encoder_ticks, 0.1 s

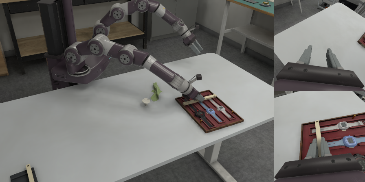R joints 6 64 24 31 -121 -37 -85, 747 -146 32, 61 45 -65, 61 -79 1, 15. L joints 14 44 14 68 -116 -22 -81, 703 279 115, 71 -16 -68, -21 -98 1, 50. Torso joints 558. Base. Camera 697 -1378 869, -20 80 -56, 97 25 1
2118,2771,2321,2398,669,1627,1081,15,2212,2552,2204,2827,726,1799,1129,50,558,0,0,2048

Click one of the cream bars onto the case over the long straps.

2115,2786,2314,2398,657,1631,1090,0,2211,2556,2199,2826,717,1798,1139,50,557,0,0,2048
